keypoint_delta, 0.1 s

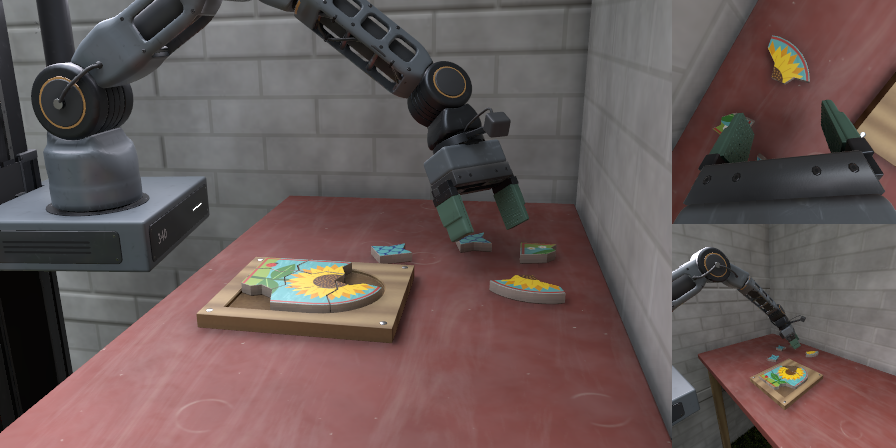R 190 248 809, 28 83 -49, -87 0 -50, 84. Camera 1176, -1 29 96, 100 3 0

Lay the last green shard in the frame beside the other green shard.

R546505520503498501505499498
